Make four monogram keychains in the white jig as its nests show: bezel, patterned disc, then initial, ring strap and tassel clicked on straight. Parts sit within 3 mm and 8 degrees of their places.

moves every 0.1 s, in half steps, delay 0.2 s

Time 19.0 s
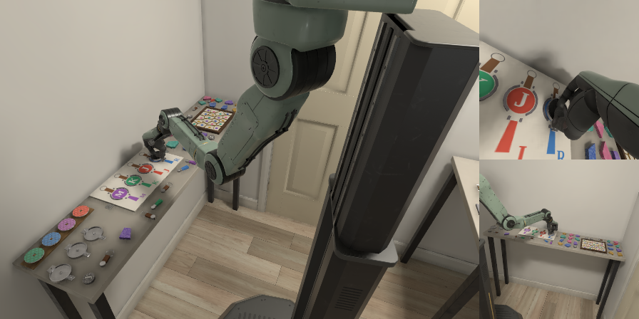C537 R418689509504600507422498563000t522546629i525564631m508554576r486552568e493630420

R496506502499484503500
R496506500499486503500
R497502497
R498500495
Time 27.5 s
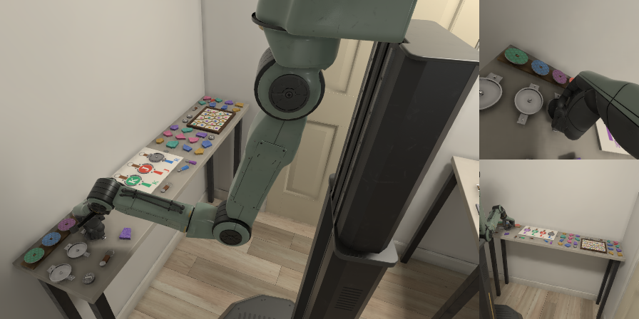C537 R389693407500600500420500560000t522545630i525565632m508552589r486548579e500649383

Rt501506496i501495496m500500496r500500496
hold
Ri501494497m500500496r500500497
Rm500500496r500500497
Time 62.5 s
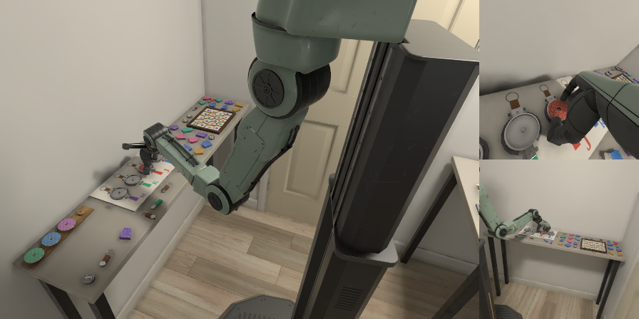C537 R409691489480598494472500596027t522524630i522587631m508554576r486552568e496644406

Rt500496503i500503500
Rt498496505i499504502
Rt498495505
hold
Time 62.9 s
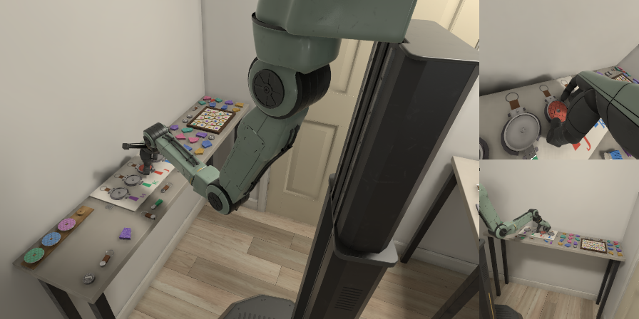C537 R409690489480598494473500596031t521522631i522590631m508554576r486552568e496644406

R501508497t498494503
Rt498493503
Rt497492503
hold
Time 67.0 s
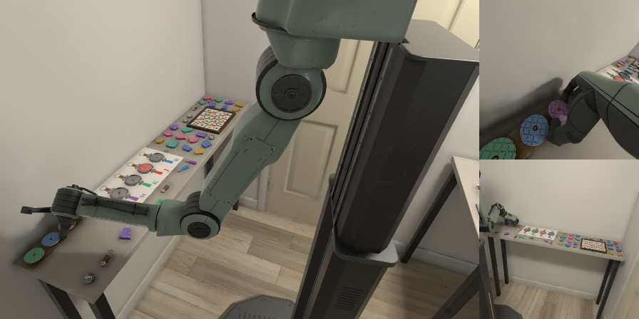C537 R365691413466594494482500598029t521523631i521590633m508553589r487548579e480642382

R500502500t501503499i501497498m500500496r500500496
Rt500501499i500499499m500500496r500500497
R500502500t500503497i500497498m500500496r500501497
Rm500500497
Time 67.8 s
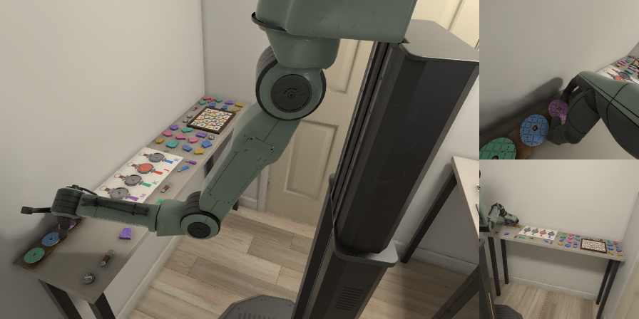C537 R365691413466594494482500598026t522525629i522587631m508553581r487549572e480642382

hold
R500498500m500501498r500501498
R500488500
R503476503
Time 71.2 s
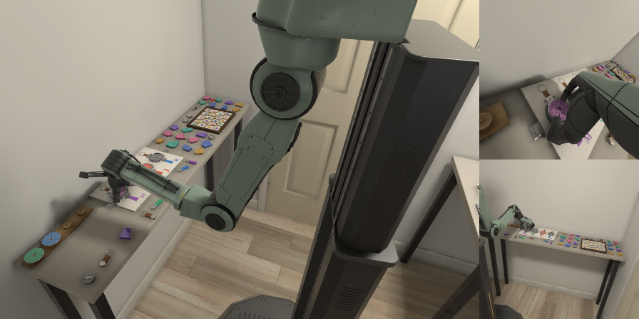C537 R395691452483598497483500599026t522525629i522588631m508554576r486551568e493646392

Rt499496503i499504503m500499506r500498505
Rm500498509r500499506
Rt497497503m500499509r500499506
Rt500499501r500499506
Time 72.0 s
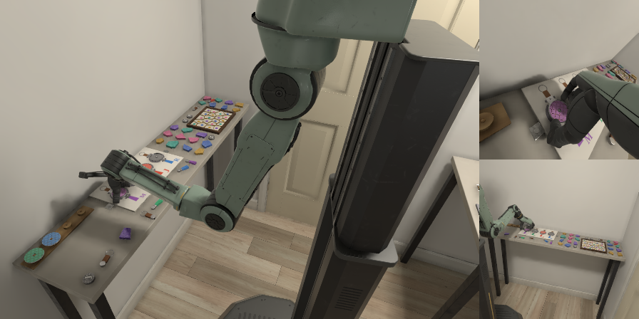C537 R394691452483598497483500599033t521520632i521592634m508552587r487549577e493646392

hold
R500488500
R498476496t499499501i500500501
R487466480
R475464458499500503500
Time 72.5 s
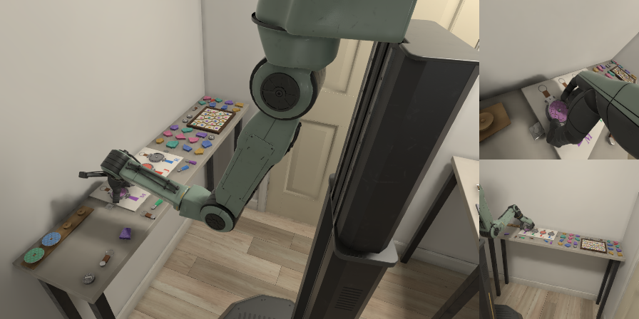C537 R394690452483598497483500599032t522521632i521592634m508552589r487548579e493646392

R461476436498500505500
R451494419499500507500
R446504412500500509500
R446504412498498510500
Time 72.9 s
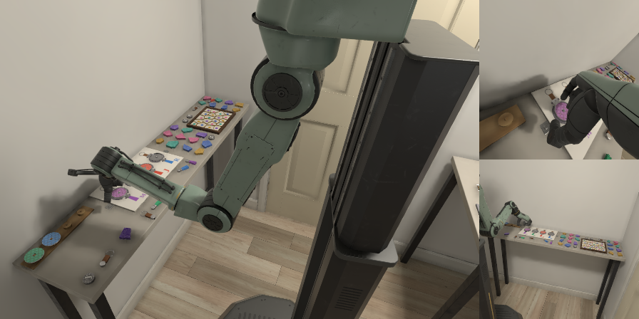C537 R389683443481598497484500599033t521520633i521592635m508552589r487548579e490645390

R448502411497498508500
R448502411497498508500
R446504412497500508500
R447502414498500510500
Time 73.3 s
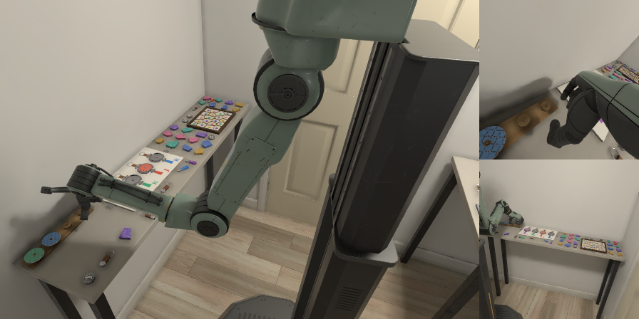C537 R377684424475597496483500599033t521520633i521592635m508552589r487548579e485644385

R453502422499498507500
R462502434498498505500
R473502453498498505500
R483500470
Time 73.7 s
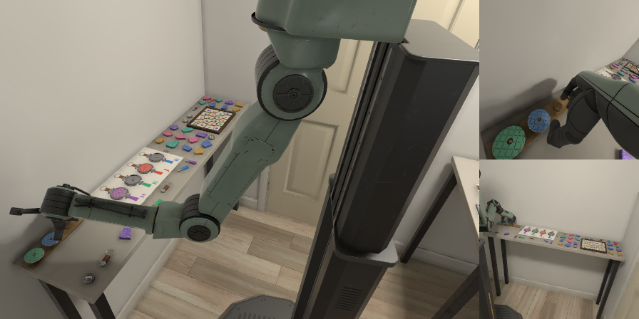C537 R366684405469595495483499598033t521520633i521592635m508552589r487548579e478641379

R493500488
hold
R500500500
hold
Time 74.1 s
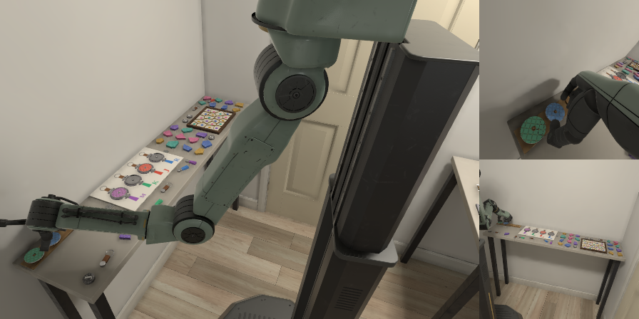C537 R362685397467594494482500598033t521520633i521592635m508552589r487548579e475640377

hold
R496508502
R493520505
R493526505
R495528504t501502496i500499497
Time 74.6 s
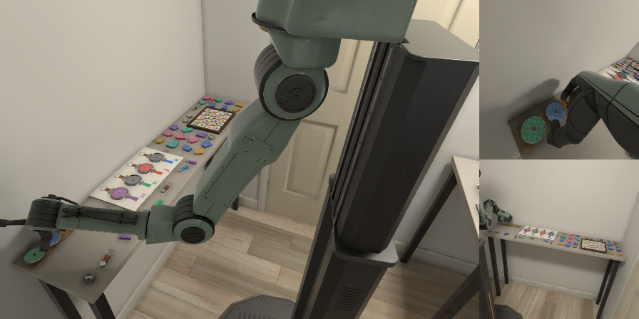C537 R361685397467594494482500598033t521520633i521592635m508552589r487548579e475640377

R497520503t500502499i500499500
R500508500t500505499i500496499m500500498r500500498
Rt500501500i500499500m500500501r500500501
Rt500502500i500498499m500500499r500500499
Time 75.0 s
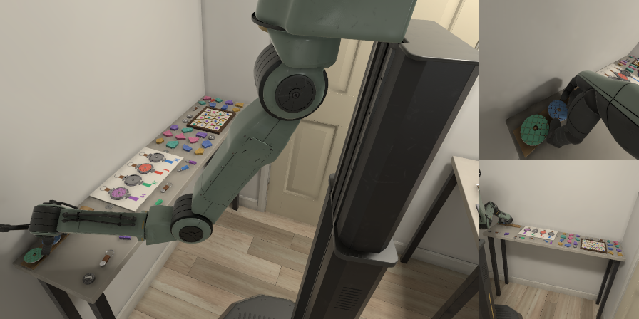C537 R360690398467594494482500598032t521521631i521591633m508552589r487548579e474639377

Rt501499498i500501498m500500501r500500501
R500502500t501502497i501498497
Rt501503498i501497498
Ri501497499
Rt500499500i500498500
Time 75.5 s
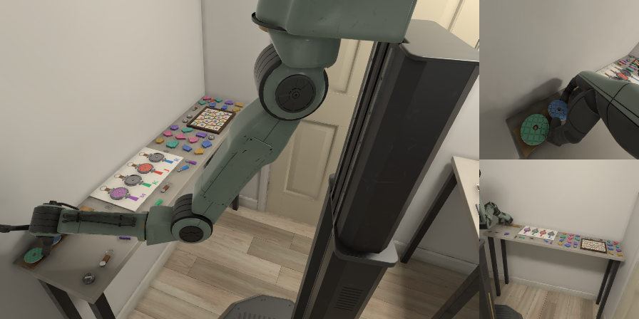C537 R360691398467594494482500598028t522524630i522589631m508552589r487548579e475639377

Rt500501499i500496499
Rt500504498i500494498m500500497r500500497
Rt500506498i501493498m500500496r500500496
hold
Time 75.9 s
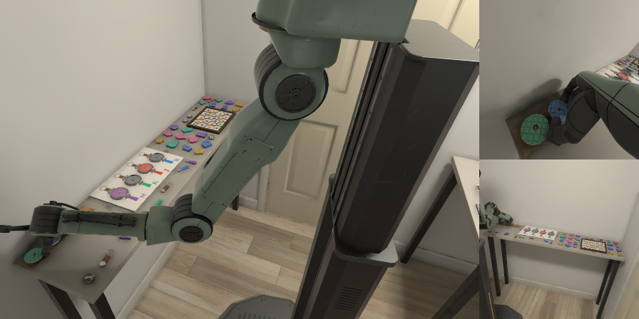C537 R360691398467594494482500598026t522524629i522587631m508552589r487548579e475639377

Rm500500496r500500497
Rm500500496r500500497
Rm500500496r500500497
Rm500500496r500501497
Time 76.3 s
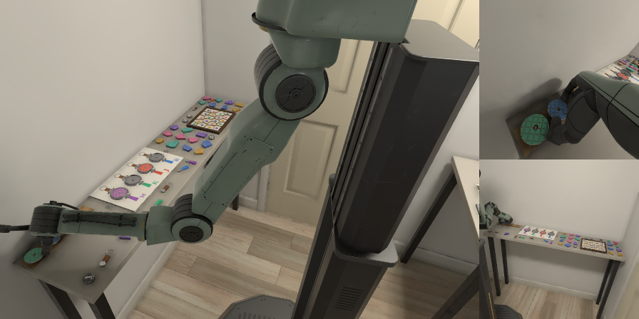C537 R360691398467594494482500598026t522525629i522587631m508552585r487548575e475639377

Rm500500496r500501497
hold
R500500500m500501497r500501497
R500488500
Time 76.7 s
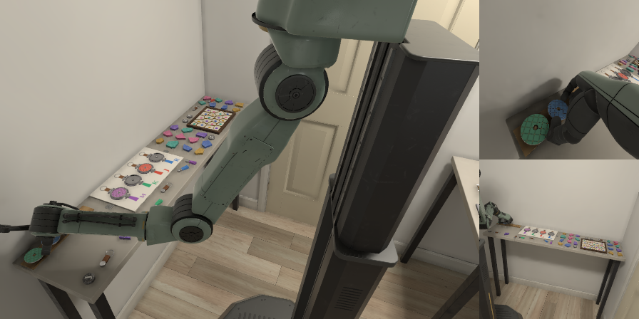C537 R360691398467594494482500598026t522525629i522587631m508553579r487549571e475639377

R502474505
R512464523m500501499r500502499
R525462546499502498500
R536474572
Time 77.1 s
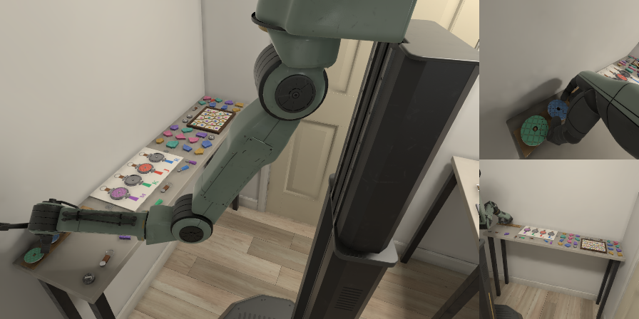C537 R360688399467594494482500598026t522525629i522587631m508554576r486550568e475639377

R545492587500502496500
R551500596502504495500
R551500596502504495500
R551500596
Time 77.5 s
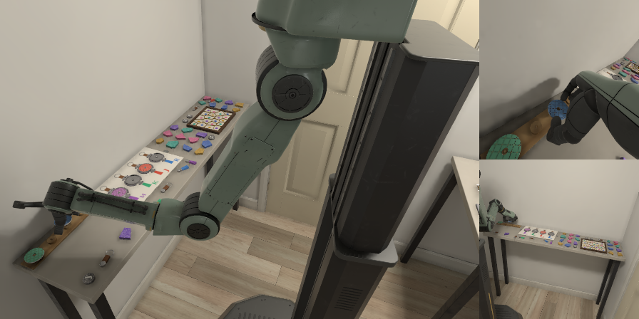C537 R368683413468595494483500599027t522525629i522587631m508554576r486552568e480642382

R551502596500502496500
R551502596502504495500
R548500595502504495500
R548500595502504495500
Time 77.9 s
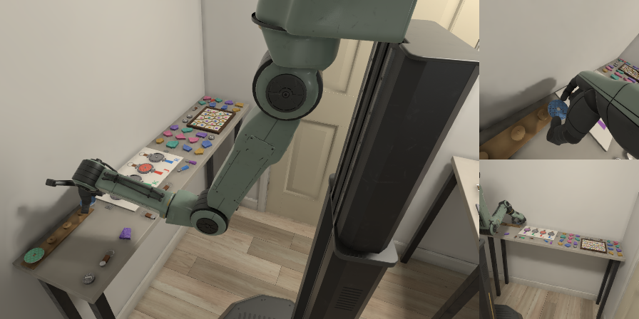C537 R379683434471596495485501599027t522525629i522587631m508554576r486552568e487644388

R551500596
R551500596502502495500
R551500596502504495500
R549500596502504495500
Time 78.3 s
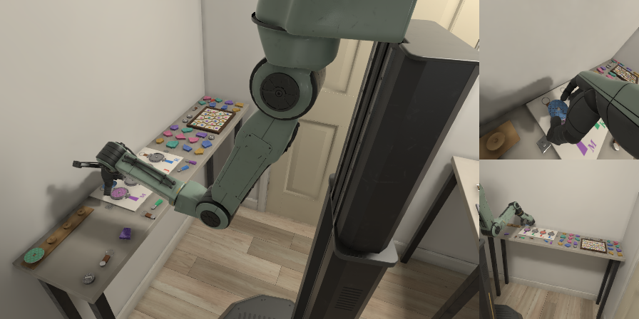C537 R390683455474597496487500599027t522525629i522587631m508554576r486552568e490645394

R550500594
R550500594500504496500
R551500596502504495500
R549498596502504495500
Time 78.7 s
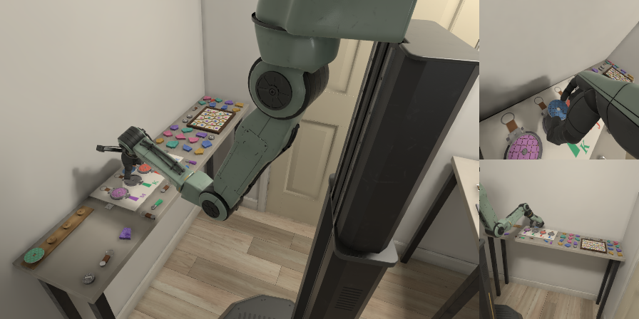C537 R401683476478597497489500599027t522525629i522587631m508554576r486552568e491644401

R549502592
R543508584503502497500
R537514569503502497500
R521520539501502497500
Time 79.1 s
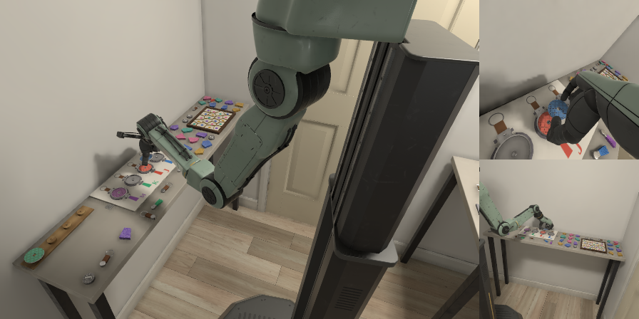C537 R412684498481598497491501600027t522525629i522587631m508554576r486552568e491641410

R508524514
R501516502
hold
hold
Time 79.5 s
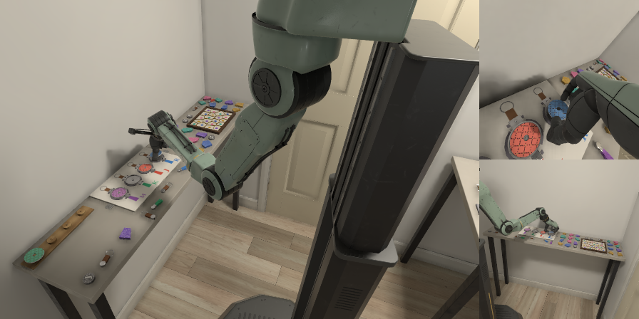C537 R417688508483598498492501600027t522525629i522587631m508554576r486552568e491640415

hold
hold
R500504500
R500506500
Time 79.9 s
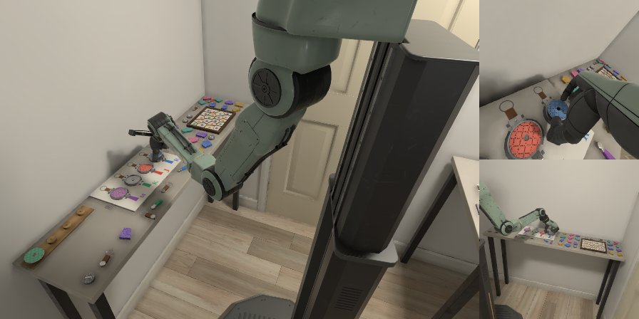C537 R417689508483599498492500600027t522525629i522587631m508554576r486552568e491640415

R502506499
R502506499
R500506500
R499504498
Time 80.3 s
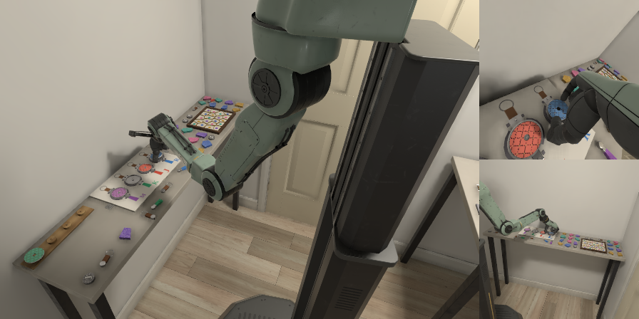C537 R417690508483599498492500600027t522525629i522587631m508554576r486552568e491640415

R497502499
R496500500t499504499i501494498
Rt500501500i500498500
Rt501500500i500501500
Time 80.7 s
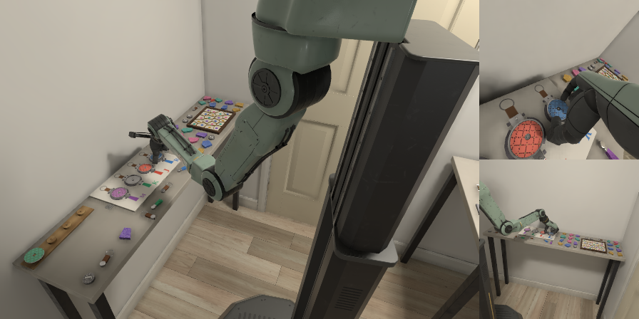C537 R417691507483599498492500600027t522525629i522587631m508554576r486552568e491640415

R498500501t501499500
Rt500498500i500501500
Rt499497501i499503500m500499503r500499503
Rt499496503i499504503m500499507r500498506
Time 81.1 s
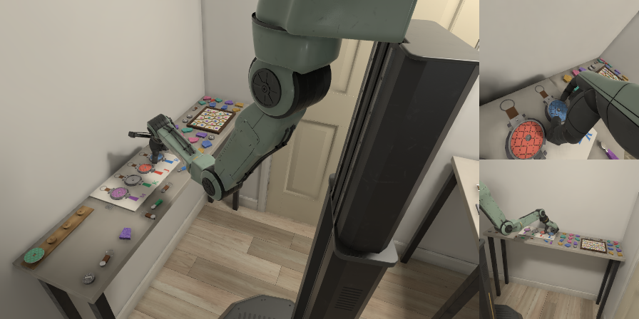C537 R417691508483599498492500600028t522524629i522588631m508554576r486552568e491640415

Rm500500507r500499506
Rt498498503m500500507r500499506
Rt499499501m500499506r500498505
Rm500499505r500498504
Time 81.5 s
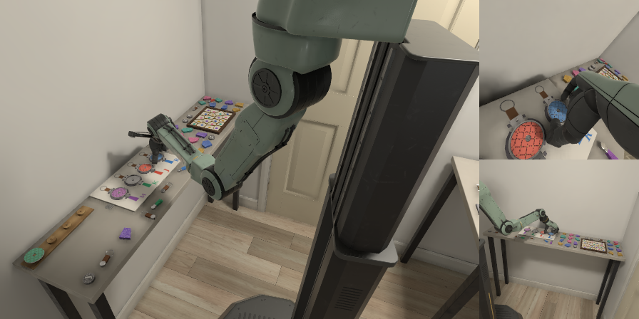C537 R417690508483599498492500600033t521521632i521592634m508554583r487551574e491640415

Rt501500500r500499503
Rm500500502
R499496498
R499486498
R498476495t500500501i500500501
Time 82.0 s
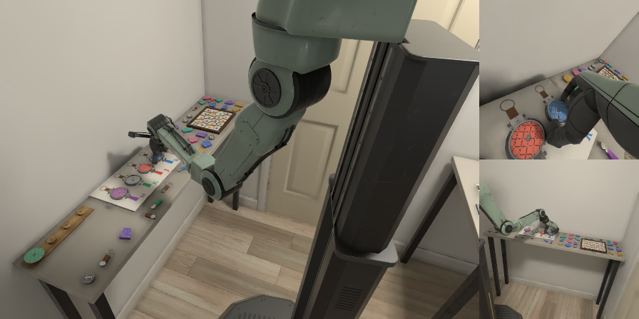C537 R417691508483599498492500600033t521520633i521592634m508552589r487548579e491640415

R487468475501498502500
R476466451
R465480426499498503500
R456494410499498503500
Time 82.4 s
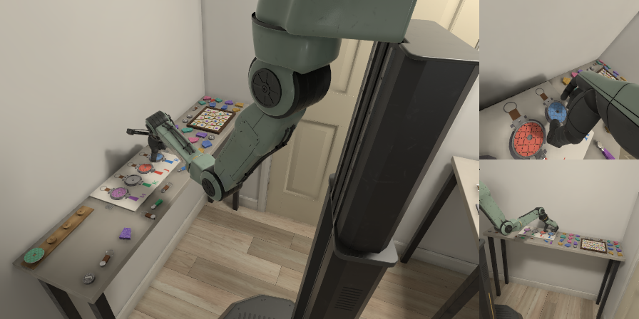C537 R415686505482598499492500600033t521520633i521592635m508552589r487549579e491640414

R453502403499498503500
R453502403500498504500
R453502403498498505500
R453502403497496503500
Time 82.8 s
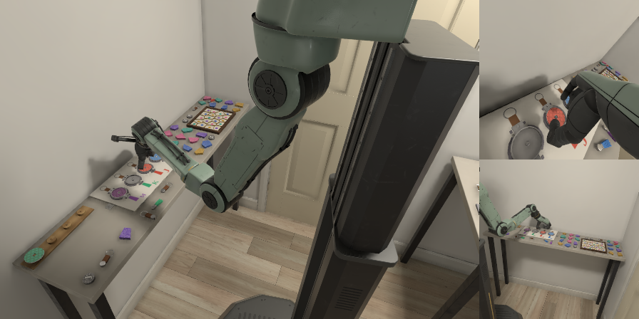C537 R407683487480598499491499600033t521520634i521592635m508552589r487549579e491643405

R453502403497496503500
R453502403
R451502404500498504500
R451502404498496505500
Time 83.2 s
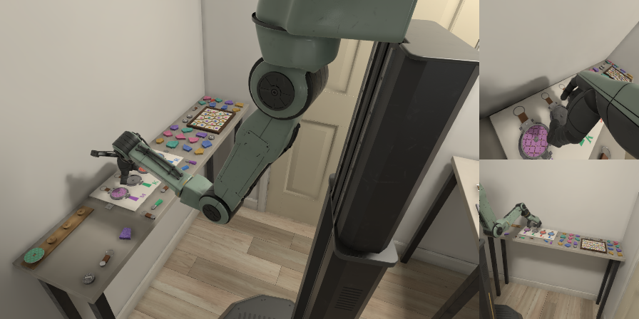C537 R396683465477597498489500599033t521520634i521592635m508552589r487549579e491645397

R454502405498496505500
R454500405
R453502403499498503500
R451502404498496505500
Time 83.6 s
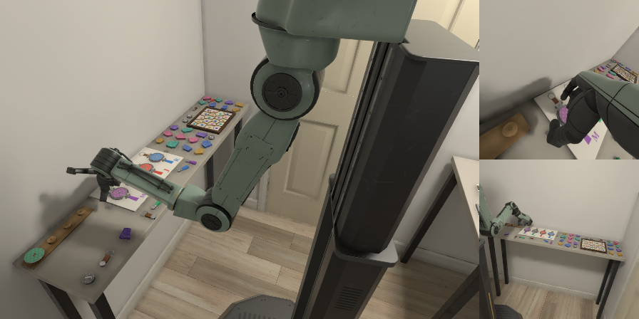C537 R386684444474597497487499599033t521520634i521592635m508552589r487549579e489645390

R453502403
R454500405497498503500
R454500405497496503500
R454502405498496505500
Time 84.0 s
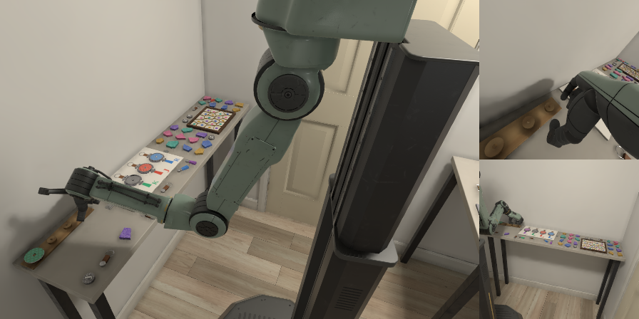C537 R375684422472596496486499599033t521520634i521592635m508552589r487549579e485644384

R453502403
R454500405500498504500
R458500414500498504500
R463502427497496503500
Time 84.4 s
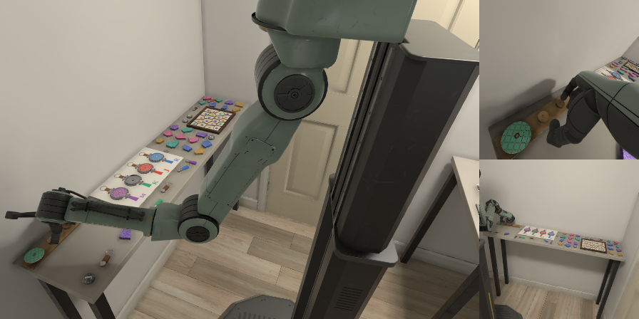C537 R365685401469595495484500599033t521520634i521592635m508552589r487549579e477641378

R473500449
R484498468
R494498485
hold
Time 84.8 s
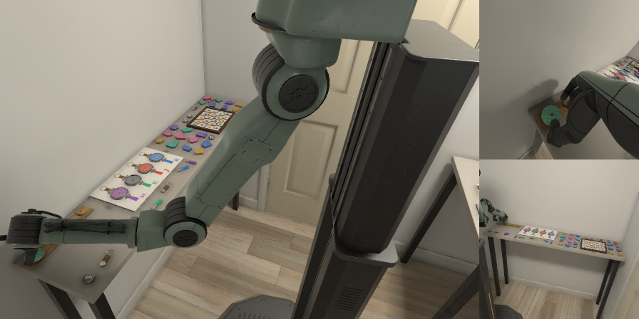C537 R357685385467594494482500598033t521520634i521592635m508552589r487549579e470636372

hold
hold
R500500500
hold
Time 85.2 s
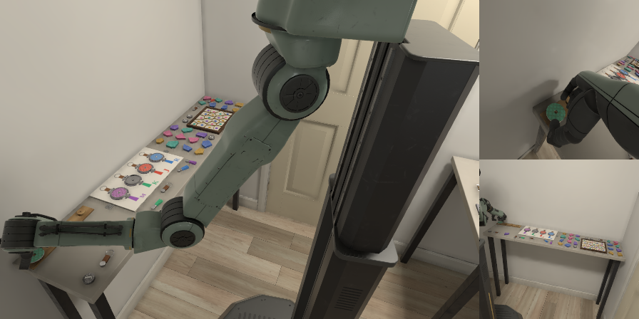C537 R356684383467594494482500598033t521520634i521592635m508552589r487549579e469636371

hold
R497510503
R496522506
R496528506
R497528503t500502496i500499497
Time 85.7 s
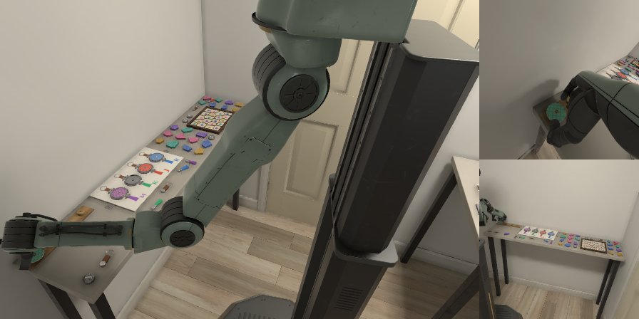C537 R356686383467594494482500598033t521520634i521592635m508552589r487549579e469636371

R498520501t500502499i500499500
R500508500t500504499i500496499m500500498r500500498
Rt500500499i500499500m500500501r500500501
Rt500501500i500498499m500500499r500500499
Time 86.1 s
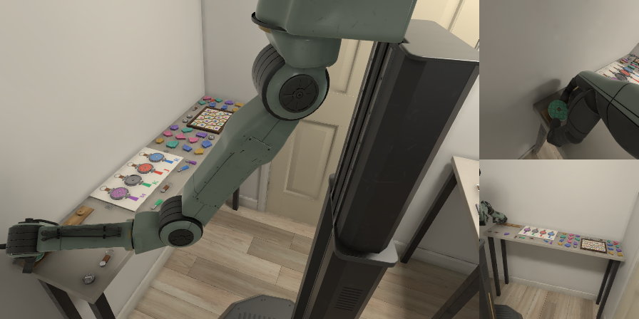C537 R355691384467594494482500598031t521522632i521591634m508552589r487549579e469635371

R500502500t500503500i500497499m500500496r500500497
Rt501505500i501495498m500500496
Rt500503499i500497498m500500496r500500496
Rt500501499i500499499m500500496r500500497
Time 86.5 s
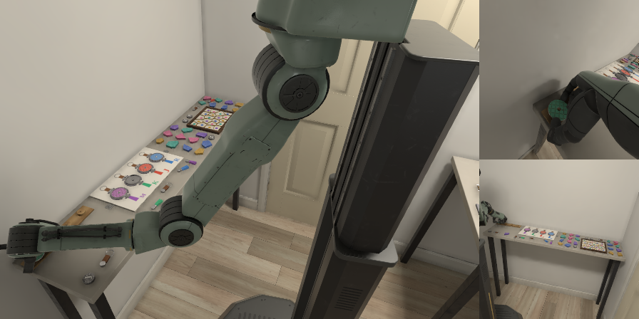C537 R355691384467594494482500598027t521524631i522588633m508553586r487549577e469635371

Rr500500497
Rt501504497i501497498m500500497r500501498
Rt501504497
Rt501505497i501495498
